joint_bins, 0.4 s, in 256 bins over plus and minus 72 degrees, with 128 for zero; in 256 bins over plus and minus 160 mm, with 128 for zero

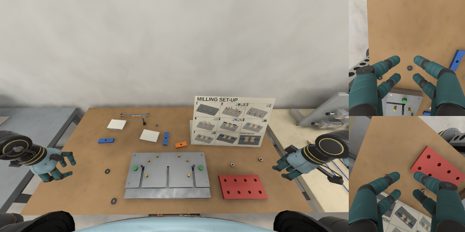R joints 103 117 -116 128 77 -83 -111, 272 -449 159, 0 0 -100, -57 82 0, 22, tips 19 -19 131, 19 19 131, -19 19 131, -19 -19 131. L joints 40 116 -69 129 -89 58 27, 272 447 160, 0 0 -100, 98 18 0, 22, tips 19 19 131, 19 -19 131, -19 -19 131, -19 19 131. Torso joints 822. Base. Head 0 50. Camera 128 0 668, 65 0 -76, 0 -100 0

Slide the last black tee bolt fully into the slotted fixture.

128 131 129 130 127 128 127 51 128 128 128 128 128 128 128 128 128 128 128 128 128 131 127 130 128 126 127 51 128 128 128 128 128 128 128 128 128 128 128 128 128 166 137 128 128 128
